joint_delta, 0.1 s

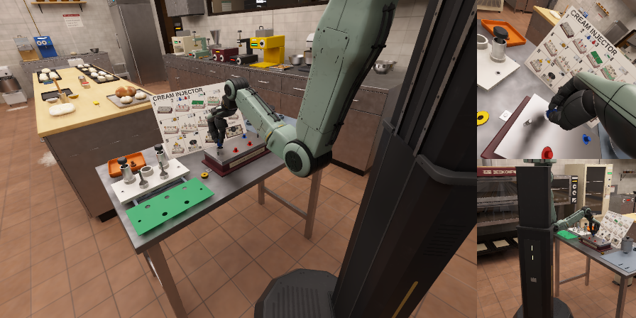R joints 47 5 111 3 -79 -5, 450 -359 105, 0 0 -100, 74 -67 0, 1, tips 20 45 148, 31 65 150, 8 64 150, -14 51 67. Torso joints 747. Base. Camera 211 472 535, 16 -83 -53, -99 -15 -6

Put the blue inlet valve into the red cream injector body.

R501498497502507499499t501507498i499495499m499496498r500500500 B500500500
